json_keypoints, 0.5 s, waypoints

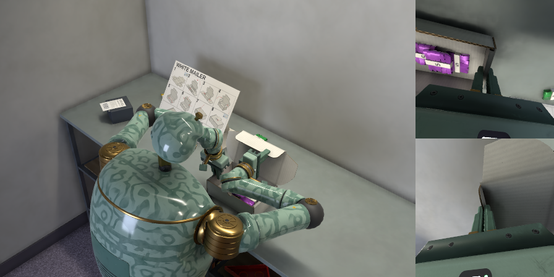R 561 -47 1029, 100 3 1, 1 1 -100, 2. L 472 118 881, 18 0 -98, -1 100 0, 9. Base. Camera -523 -762 2053, 59 55 -60, 68 -73 -1
{"right": {"points": [441.1, -50.6, 1028.0, 561.0, -46.8, 1039.9, 561.2, -46.6, 1017.9]}, "left": {"points": [450.1, 117.5, 999.1, 471.5, 132.4, 881.1, 471.7, 103.7, 881.0]}, "base": [0.0, 0.0, 0.000]}

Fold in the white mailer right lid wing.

{"right": {"points": [435.2, -51.9, 1041.1, 556.3, -48.4, 1060.0, 553.7, -47.7, 1009.7]}, "left": {"points": [449.4, 118.0, 987.9, 470.5, 128.5, 869.8, 470.5, 108.4, 869.7]}, "base": [0.0, -0.5, 0.000]}
